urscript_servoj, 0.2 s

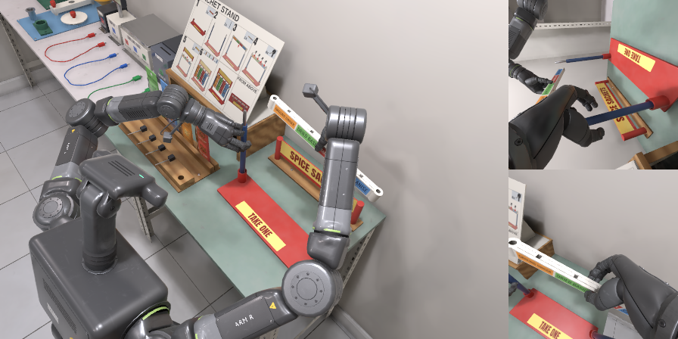R joints 141 29 -88 59 104 -84 42, 630 -146 337, -5 36 -93, 100 1 -5, 15, tips 15 32 124, 24 62 125, 6 62 125, -10 43 56, -21 40 53. L joints 113 50 -70 107 96 -51 -58, 585 99 208, 79 -16 -59, 18 98 -2, 42, tips 15 -19 124, 24 -76 125, 7 -76 125, -10 -40 62, -21 -38 56. Torso joints 129. Base. Camera 13 -479 1003, 49 44 -75, 71 -70 5
servoj([2.4683, 0.5049, -1.5307, 1.0230, 1.8193, -1.4655, 0.7322]) # right
rq_move(215) # right
set_thumb([0.015, 0.032, 0.124]) # right
set_index([0.024, 0.062, 0.125]) # right
set_middle([0.006, 0.062, 0.125]) # right
set_ring([-0.010, 0.043, 0.056]) # right
set_little([-0.021, 0.040, 0.053]) # right
servoj([1.9701, 0.8742, -1.2211, 1.8651, 1.6793, -0.8886, -1.0048]) # left
rq_move(143) # left
set_thumb([0.015, -0.019, 0.124]) # left
set_index([0.024, -0.076, 0.125]) # left
set_middle([0.007, -0.076, 0.125]) # left
set_ring([-0.010, -0.040, 0.062]) # left
set_little([-0.021, -0.038, 0.056]) # left
set_torso([0.129])
set_base([0.000, 0.000, 0.0000])

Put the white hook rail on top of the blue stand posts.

servoj([2.5824, 0.3824, -1.5993, 1.0726, 1.7635, -1.5284, 0.8848]) # right
rq_move(255) # right
set_thumb([0.017, 0.048, 0.119]) # right
set_index([0.023, 0.055, 0.122]) # right
set_middle([0.006, 0.055, 0.121]) # right
set_ring([-0.011, 0.044, 0.055]) # right
set_little([-0.020, 0.040, 0.053]) # right
servoj([1.9974, 0.9385, -1.1879, 1.9398, 1.7188, -0.9197, -0.9762]) # left
rq_move(131) # left
set_thumb([0.015, -0.016, 0.124]) # left
set_index([0.024, -0.078, 0.126]) # left
set_middle([0.007, -0.078, 0.125]) # left
set_ring([-0.010, -0.040, 0.063]) # left
set_little([-0.021, -0.038, 0.058]) # left
